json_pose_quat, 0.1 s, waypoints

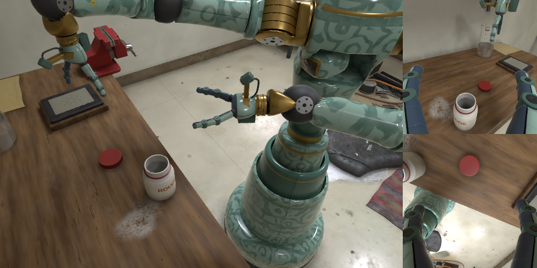R 331 -544 241, 1 0 -100, -26 -97 0, 83, tips 0 -50 96, 0 49 97. L 371 -286 265, 17 -98 -7, -98 -18 0, 83, tips 0 50 96, 0 -49 97. Camera 738 -198 568, -69 -16 -70, -23 97 0
{"right": {"position": [0.331, -0.544, 0.241], "rotation": [0.002, 0.991, -0.131, 0.003], "gripper": 0.083, "thumb": [0.000, -0.050, 0.096], "index": [0.000, 0.049, 0.097]}, "left": {"position": [0.371, -0.286, 0.265], "rotation": [0.438, 0.560, -0.469, 0.523], "gripper": 0.083, "thumb": [0.000, 0.050, 0.096], "index": [0.000, -0.049, 0.097]}}

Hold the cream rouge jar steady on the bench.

{"right": {"position": [0.331, -0.544, 0.222], "rotation": [0.002, 0.991, -0.134, 0.003]}, "left": {"position": [0.371, -0.287, 0.245]}}
